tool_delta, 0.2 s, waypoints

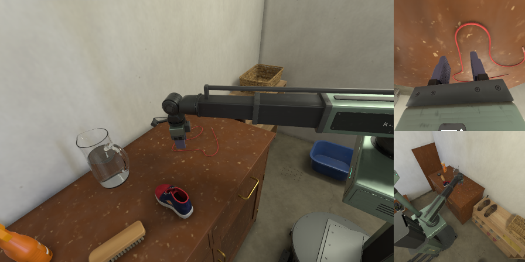R -119 510 598, 1 100 0, 2 0 100, 44. Camera 724, -6 61 79, 99 10 0

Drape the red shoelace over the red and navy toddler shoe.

R500500528500500500500
